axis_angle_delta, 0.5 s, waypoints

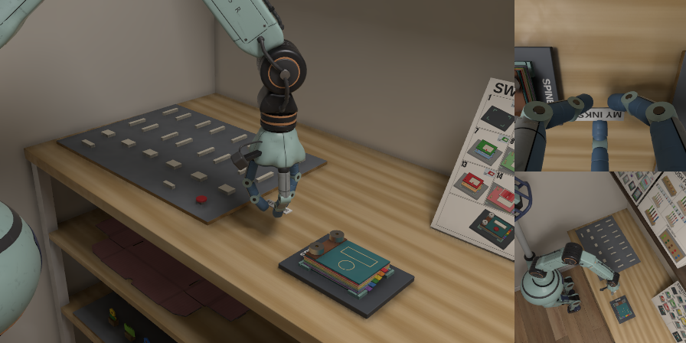R 396 -280 73, 0 0 -100, 49 87 0, 22, tips 0 -18 146, 16 9 146, -19 10 147. Base. Camera -264 -878 580, 64 62 -44, 70 -71 2

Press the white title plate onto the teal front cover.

position: 1.1 -12.1 -0.1; rotation: -0.33 -0.08 -0.94 0.9; gripper: 0.7; thumb: 0.0 0.1 0.0; index: -0.2 0.1 -0.1; middle: 0.4 -0.2 -0.1
